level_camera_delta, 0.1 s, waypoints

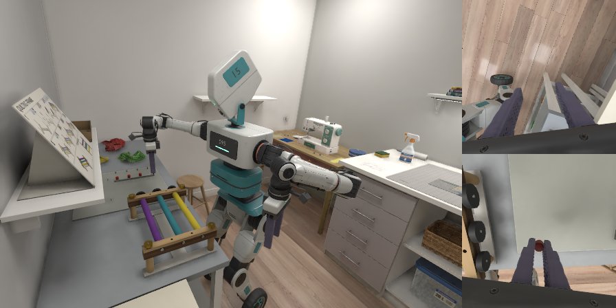R -379 543 1133, 3 100 4, -33 -3 94, 15. L 176 535 640, 0 100 0, -53 0 -85, 60. Base. Camera 709, 2 35 94, 100 -7 0

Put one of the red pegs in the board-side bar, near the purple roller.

R521495450499499500494 L500500501500500500500 B500500500
